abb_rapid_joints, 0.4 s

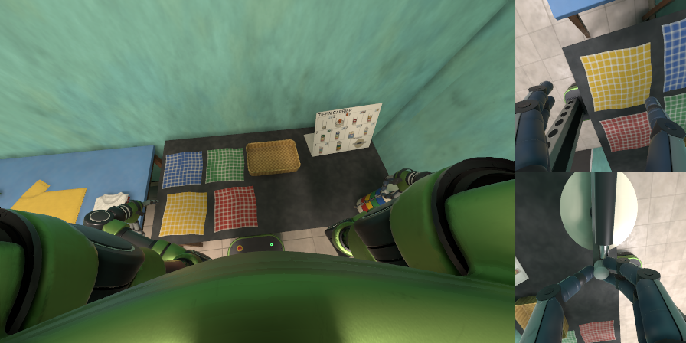R joints 70 8 105 35 -97 120, 284 -612 290, -5 1 -100, -100 1 5, 9, tips 0 -15 145, 12 12 146, -12 10 146. L joints 61 -10 114 40 -95 105, 298 471 229, 0 0 -100, 94 -35 0, 126, tips 0 75 145, 12 -74 147, -12 -74 147. Torso joints 843. Base. Camera 93 -7 1027, 43 -5 -90, -11 -99 0
T_ROB_R: MoveAbsJ [69.9,7.7,105.3,34.7,-96.9,120.4], vmax, fine, tool0;
T_ROB_R: g_MoveTo 8.8;
T_ROB_R: Set_thumb [0.0,-15.0,145.0];
T_ROB_R: Set_index [11.5,12.0,146.0];
T_ROB_R: Set_middle [-11.5,9.8,146.2];
T_ROB_L: MoveAbsJ [61.4,-10.1,113.6,39.8,-95.0,105.1], vmax, fine, tool0;
T_ROB_L: g_MoveTo 126.1;
T_ROB_L: Set_thumb [0.0,75.2,145.4];
T_ROB_L: Set_index [11.5,-74.1,146.5];
T_ROB_L: Set_middle [-11.5,-74.1,146.5];
Set_torso [842.7];
Set_base [0.0,0.0,0.0];

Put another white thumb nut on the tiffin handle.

T_ROB_R: MoveAbsJ [69.4,6.6,106.5,31.6,-92.5,127.7], vmax, fine, tool0;
T_ROB_R: g_MoveTo 0.0;
T_ROB_R: Set_thumb [0.0,-9.9,143.0];
T_ROB_R: Set_index [11.5,6.8,144.2];
T_ROB_R: Set_middle [-11.5,4.3,144.3];
Set_base [0.0,0.1,0.0];
